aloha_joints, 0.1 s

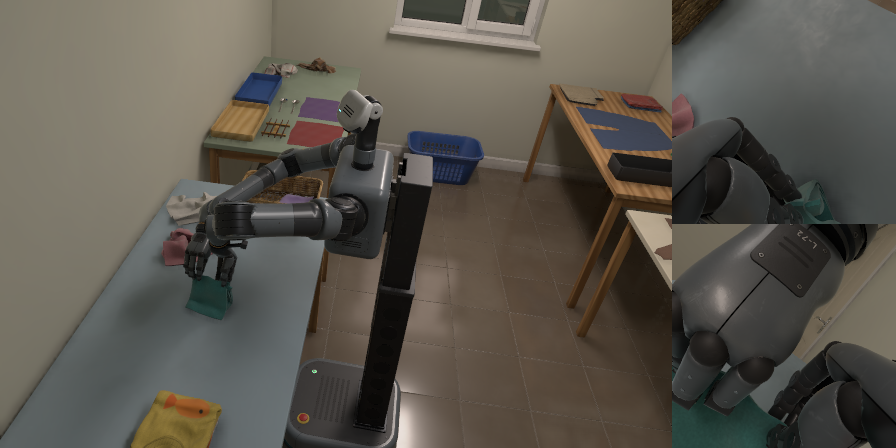R joints 54 34 -66 89 107 -33 -51, 531 121 906, 1 43 -90, 5 90 43, 3, tips 17 37 123, 24 57 126, 6 57 125, -13 49 121. L joints 96 60 -116 124 86 -41 -11, 437 126 903, 0 44 -90, 0 90 44, 1, tips 16 -33 124, 24 -50 125, 6 -51 125, -13 -49 121. Torso joints 710. Base. Camera -18 1423 2098, 7 -82 -57, -98 -15 9
[1.673, 1.049, -2.028, 2.168, 1.509, -0.724, -0.196, 0.01, 0.016, -0.033, 0.124, 0.024, -0.050, 0.125, 0.006, -0.051, 0.125, -0.013, -0.049, 0.121, 0.938, 0.586, -1.150, 1.556, 1.864, -0.570, -0.882, 0.03, 0.017, 0.037, 0.123, 0.024, 0.057, 0.126, 0.006, 0.057, 0.125, -0.013, 0.049, 0.121, 0.710, 0.000, 0.000, 0.000]

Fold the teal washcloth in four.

[1.680, 0.881, -2.050, 2.111, 1.436, -0.788, -0.033, 0.00, 0.021, -0.067, 0.110, 0.022, -0.031, 0.116, 0.006, -0.040, 0.119, -0.013, -0.047, 0.121, 0.777, 0.570, -0.998, 1.499, 2.010, -0.654, -1.167, 0.00, 0.020, 0.064, 0.110, 0.022, 0.037, 0.117, 0.006, 0.046, 0.120, -0.013, 0.048, 0.121, 0.711, 0.000, 0.000, 0.000]
